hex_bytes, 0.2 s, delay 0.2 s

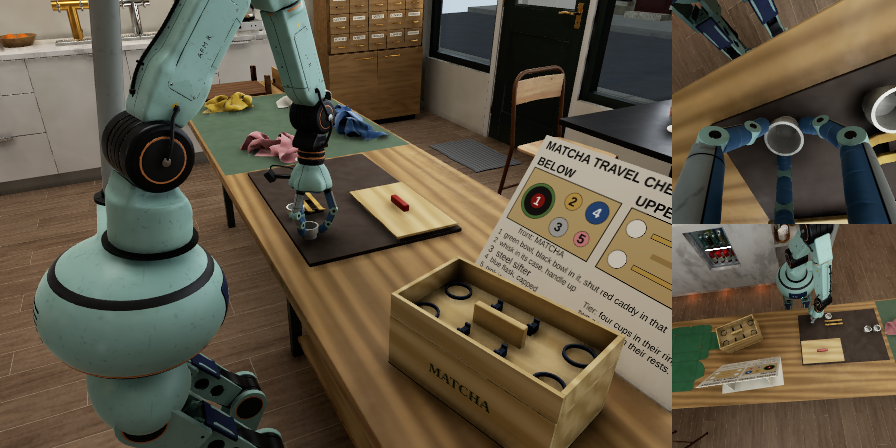R -74 547 1020, -7 99 -14, 50 16 85, 38, tips 0 -27 146, 24 13 146, -23 14 146. Base. Camera 583, -1 47 88, 100 2 0

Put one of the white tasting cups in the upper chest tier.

8007F77C9800800800D768008008007F07FA7F280F7FA7FB800800800
